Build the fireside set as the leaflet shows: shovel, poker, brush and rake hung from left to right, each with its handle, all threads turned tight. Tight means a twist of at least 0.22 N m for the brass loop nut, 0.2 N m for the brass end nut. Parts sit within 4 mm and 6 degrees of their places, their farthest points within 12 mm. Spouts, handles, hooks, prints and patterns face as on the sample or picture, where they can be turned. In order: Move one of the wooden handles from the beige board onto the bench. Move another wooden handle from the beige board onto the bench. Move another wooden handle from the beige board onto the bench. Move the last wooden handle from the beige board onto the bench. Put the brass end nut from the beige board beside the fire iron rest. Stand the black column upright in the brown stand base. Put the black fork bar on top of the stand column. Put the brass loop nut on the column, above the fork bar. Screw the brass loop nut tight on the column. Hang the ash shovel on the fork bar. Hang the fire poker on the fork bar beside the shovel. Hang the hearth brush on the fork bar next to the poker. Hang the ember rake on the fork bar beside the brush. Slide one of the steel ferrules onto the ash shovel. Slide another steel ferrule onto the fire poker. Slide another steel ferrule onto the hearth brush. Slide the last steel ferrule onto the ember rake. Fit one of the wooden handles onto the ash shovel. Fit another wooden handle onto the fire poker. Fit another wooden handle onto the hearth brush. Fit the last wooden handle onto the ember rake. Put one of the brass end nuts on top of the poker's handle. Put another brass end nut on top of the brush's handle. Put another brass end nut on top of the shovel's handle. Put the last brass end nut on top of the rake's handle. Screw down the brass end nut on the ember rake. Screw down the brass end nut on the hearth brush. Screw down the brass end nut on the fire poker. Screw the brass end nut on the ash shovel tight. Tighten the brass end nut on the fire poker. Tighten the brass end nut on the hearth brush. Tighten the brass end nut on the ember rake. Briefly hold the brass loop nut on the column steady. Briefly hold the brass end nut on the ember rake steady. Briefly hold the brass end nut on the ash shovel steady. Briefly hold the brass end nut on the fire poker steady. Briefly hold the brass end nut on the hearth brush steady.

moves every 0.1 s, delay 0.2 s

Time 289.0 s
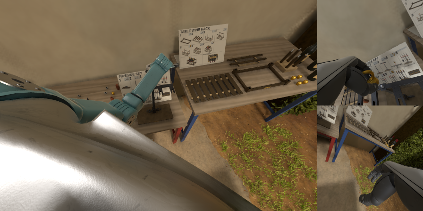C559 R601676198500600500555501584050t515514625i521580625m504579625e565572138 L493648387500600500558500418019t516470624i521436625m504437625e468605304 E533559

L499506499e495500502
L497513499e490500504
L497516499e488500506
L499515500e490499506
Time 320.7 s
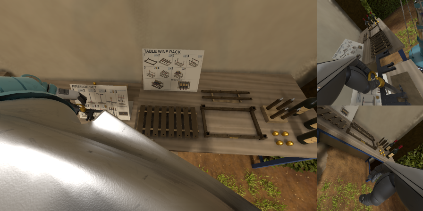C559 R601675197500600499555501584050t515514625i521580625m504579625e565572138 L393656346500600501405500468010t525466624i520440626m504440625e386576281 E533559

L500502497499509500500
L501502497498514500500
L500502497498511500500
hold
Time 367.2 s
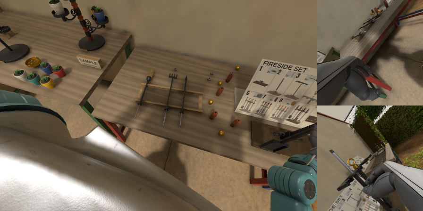C559 R625598288539512591592498461002t516536623i521554625m504554625e565612188 L414675294500600500446500416049t515485624i521421626m504421625e398576225 E533559

hold
hold
R502500508498501499500
R504500515497502499500
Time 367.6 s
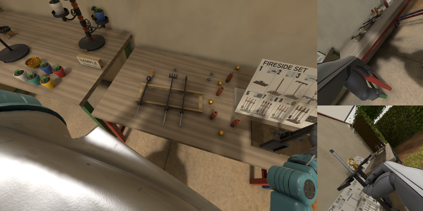C559 R624598289539512591592498461002t516536623i521554625m504554625e565612188 L414675294500600500446500416049t515485624i521421626m504421625e398576225 E533559

R505500517497502499500
R505499515
R505499514
R505499515e507499514
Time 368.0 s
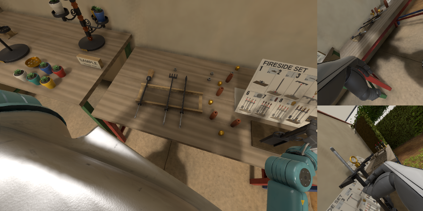C559 R626598294541515590591496459002t516536624i521554625m504554625e566612194 L414675294500600500446500416049t515485624i521421626m504421625e398576225 E533559

R505500514
R504501512
R502504507
R500506502
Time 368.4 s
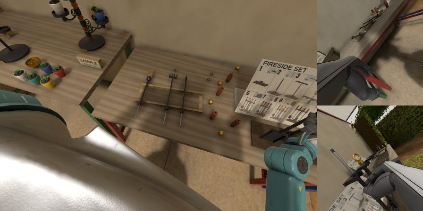C559 R629598300542515590591496459002t516536624i521554625m504554625e568612200 L414675294500600500446500416049t515485624i521421626m504421625e398576225 E533559

R500504499
hold
R500502499
hold
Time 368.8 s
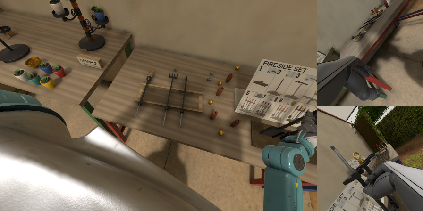C559 R629600301541515590591496459002t516536624i521553625m504554625e568613202 L414675294500600500446500416049t515485624i521421626m504421625e398576225 E533559

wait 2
R501501500
R501500500t501514495i499490496m500494497
Rt500505499i500497499m500498499
Rt500499500i500501500m500501500
Rt500499500i500502500m500502500
Rt500499500i500502500m500502500
Rt500499500i500503500m500503500
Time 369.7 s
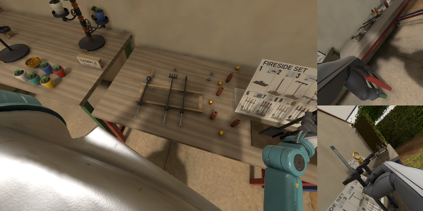C559 R629600301541515590591496459005t516534624i522554625m504554625e568613202 L414675294500600500446500416049t515485624i521421626m504421625e398576225 E533559

Rt500495500i500507500m500507500
Rt499490500i500511500m500510500
Rt499492500
Rt499497500m500505500
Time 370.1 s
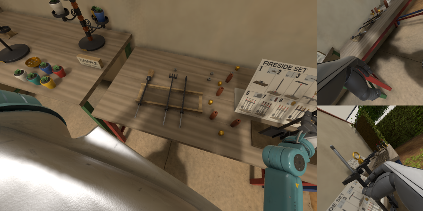C559 R629600301541515590591496459011t516532624i522558625m504558625e568612202 L414675294500600500446500416049t515485624i521421626m504421625e398576225 E533559

Rt500502500
Rt500502500
hold
hold
hold
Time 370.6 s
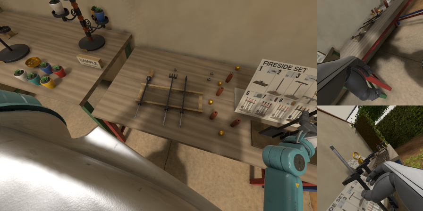C559 R629600301541515590591496459025t515526624i522567625m504567625e568612202 L414675294500600500446500416049t515485624i521421626m504421625e398576225 E533559

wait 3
R495500490
R490500479t500499500i499501500m500502500
R489499472496499502500e498498471
R491498474491497504500i500501500e507495471
R497498483487496506500e516494482
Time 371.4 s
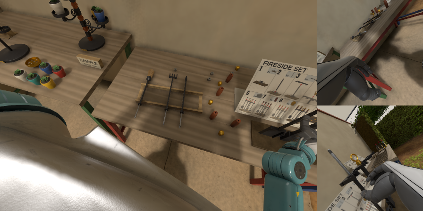C559 R626600295541516590591496459026t515526624i521567625m504568625e566613197 L414675294500600500446500416049t515485624i521421626m504421625e398576225 E533559

R502498493484495507500e522494496
R505497499483495508500e526493504
R505497500483495508500e528491508
R504497499483494507500
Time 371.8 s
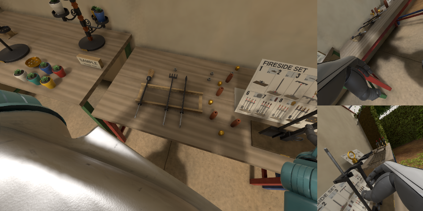C559 R625600289533537587594497465028t515526624i521568625m504569625e572610190 L414675294500600500446500416049t515485624i521421626m504421625e398576225 E533559

R504498499483494507500
R502497498484493508500
R500497497484491508500
R497498496486489508500
